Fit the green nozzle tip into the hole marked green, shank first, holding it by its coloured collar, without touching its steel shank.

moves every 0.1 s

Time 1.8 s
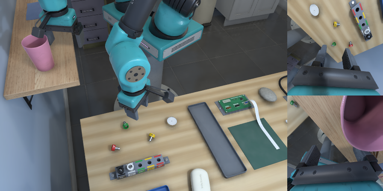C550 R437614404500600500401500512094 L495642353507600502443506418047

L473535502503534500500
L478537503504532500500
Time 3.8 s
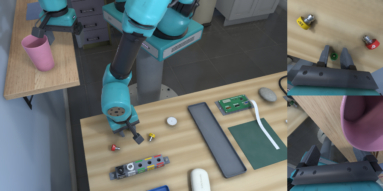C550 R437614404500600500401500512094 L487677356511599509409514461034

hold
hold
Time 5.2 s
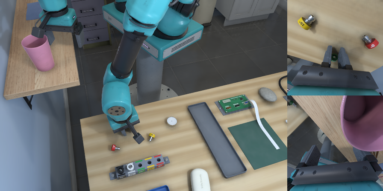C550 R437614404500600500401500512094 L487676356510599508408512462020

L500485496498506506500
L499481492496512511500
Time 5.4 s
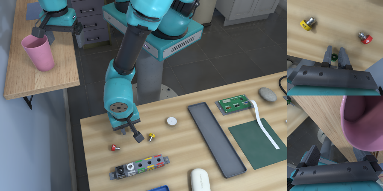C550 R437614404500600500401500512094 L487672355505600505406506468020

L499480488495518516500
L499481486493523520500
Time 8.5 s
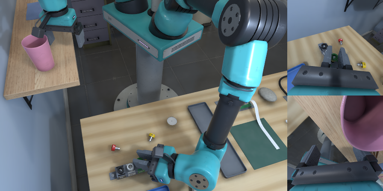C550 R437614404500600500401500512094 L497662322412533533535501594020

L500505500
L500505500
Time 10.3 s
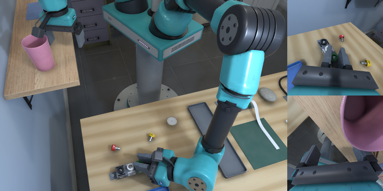C550 R437614404500600500401500512094 L497668323412534533535500594020

L500500500500500500523
hold
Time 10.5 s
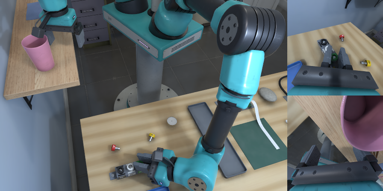C550 R437614404500600500401500512094 L497668323412534533535500594025

hold
hold
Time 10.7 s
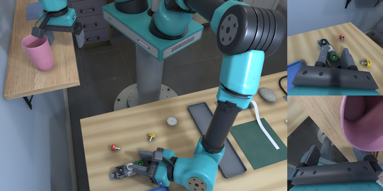C550 R437614404500600500401500512094 L497668323412534533535500594043

hold
hold
L501498500
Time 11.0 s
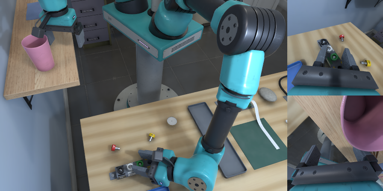C550 R437614404500600500401500512094 L497668323412534533535500594043

L502494499
L504489498
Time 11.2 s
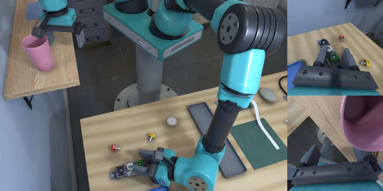C550 R437614404500600500401500512094 L498666322412534533535501594043

L507483497
L510477496
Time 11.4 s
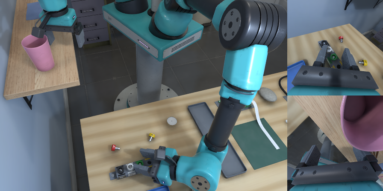C550 R437614404500600500401500512094 L499663322412534533535500594043

L513472495
L515470495
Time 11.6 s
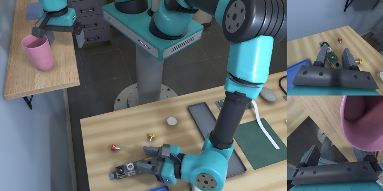C550 R437614404500600500401500512094 L502657321412534533535500594043

L516469494
L515473494
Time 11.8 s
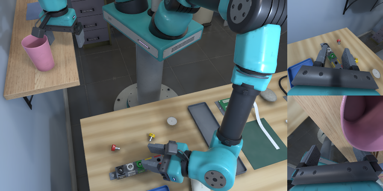C550 R437614404500600500401500512094 L505650320412534533535500594043

L512481495
L507488497500500500500
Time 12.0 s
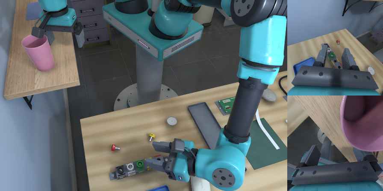C550 R437614404500600500401500512094 L508645319412534533535500594043

L503495498
hold
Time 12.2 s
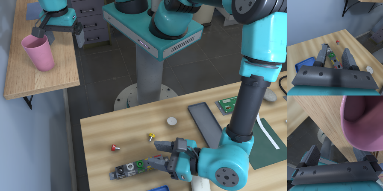C550 R437614404500600500401500512094 L509644318412534533535500594043

L500500500
hold
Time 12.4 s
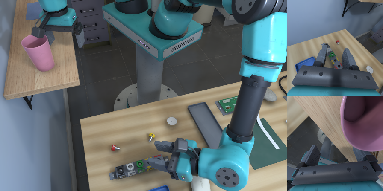C550 R437614404500600500401500512094 L509644318412534533535500594043

hold
hold
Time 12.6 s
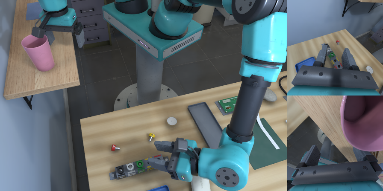C550 R437614404500600500401500512094 L509644318412534533535500594043

hold
hold
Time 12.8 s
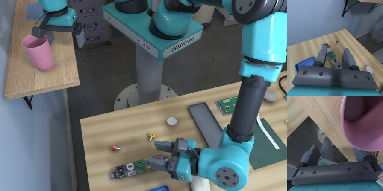C550 R437614404500600500401500512094 L509644318412534533535500594043

hold
hold
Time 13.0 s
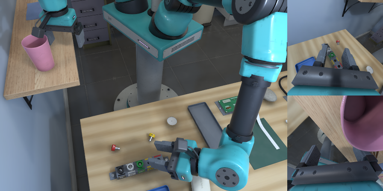C550 R437614404500600500401500512094 L509644318412534533535500594043

done
